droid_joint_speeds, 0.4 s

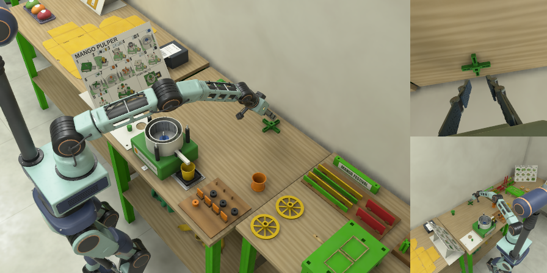R joints 20 73 16 47 -7 25 159, 859 -164 876, 62 0 -79, -8 100 -6, 44. Torso joints 383. Base. Camera -288 -1111 2264, 44 53 -72, 77 -64 0

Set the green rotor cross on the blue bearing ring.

[-0.05, 0.29, -0.06, -0.34, 0.19, 0.00, 0.01, 0.68, 0.001, 0.000, 0.000, 0.000]
